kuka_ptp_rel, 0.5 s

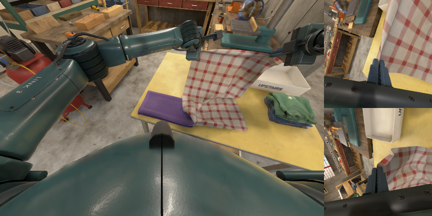R joints 88 85 -79 108 -113 54 121, 535 -452 1092, 76 -6 -64, -64 1 -76, 2. L joints 88 -3 -87 65 -133 50 -24, 630 -173 1057, 69 -44 -57, -61 8 -79, 3. Torso joints 406. Base. Head 0 54. Camera 102 0 1324, 58 0 -81, 0 -100 0

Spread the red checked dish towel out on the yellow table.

R: PTP_REL {A1 -1.26, A2 -1.35, A3 -0.72, A4 -1.47, A5 -2.13, A6 -1.23, A7 1.30}
R: GRIP(0.0)
L: PTP_REL {A1 -0.92, A2 -1.37, A3 -0.73, A4 -3.00, A5 -0.52, A6 -1.27, A7 -0.69}
L: GRIP(4.4)
